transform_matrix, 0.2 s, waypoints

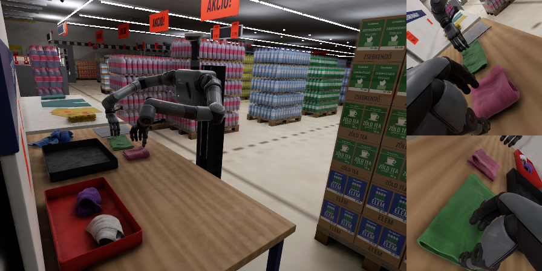R 538 -237 52, -1 0 -100, 11 99 0, 50, tips 17 13 124, 27 80 125, 6 80 125, -16 80 121. L 537 212 119, -1 -17 -99, 0 99 -17, 55, tips 17 -11 123, 27 -82 125, 6 -83 125, -16 -83 121. Base. Camera 1008 1384 537, -58 -76 -29, -80 60 4
right matrix: -0.994 0.111 -0.006 0.538 0.111 0.994 0.001 -0.237 0.006 0.001 -1.000 0.052; gripper: 0.050; thumb: 0.017 0.013 0.124; index: 0.027 0.080 0.125; middle: 0.006 0.080 0.125; ring: -0.016 0.080 0.121
left matrix: -1.000 0.004 -0.009 0.537 0.005 0.986 -0.169 0.212 0.009 -0.169 -0.985 0.119; gripper: 0.055; thumb: 0.017 -0.011 0.123; index: 0.027 -0.082 0.125; middle: 0.006 -0.083 0.125; ring: -0.016 -0.083 0.121
base: 0.000 0.000 0.000

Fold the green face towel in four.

right matrix: -0.994 0.109 -0.006 0.537 0.109 0.994 0.004 -0.235 0.006 0.003 -1.000 0.044; ring: -0.015 0.081 0.121
left matrix: -1.000 0.001 -0.010 0.537 0.003 0.985 -0.170 0.211 0.010 -0.170 -0.985 0.119; index: 0.027 -0.080 0.125
